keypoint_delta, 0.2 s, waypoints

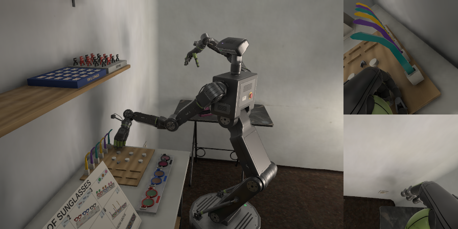R 158 330 2027, 0 100 0, -77 0 64, 96, tips 15 -12 123, 21 106 124, 4 106 125, -13 107 122, -28 104 102. L -332 779 1498, -14 99 3, 23 1 97, 9, tips 17 -28 106, 18 -62 107, 7 -43 72, -10 -40 64, -21 -39 58. Base. Camera 782, 0 34 94, 100 -1 0

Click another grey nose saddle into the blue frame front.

R500500500 L500500500499499496501499504t500498500i501502500m500500499r500499498l500499498 B500500500
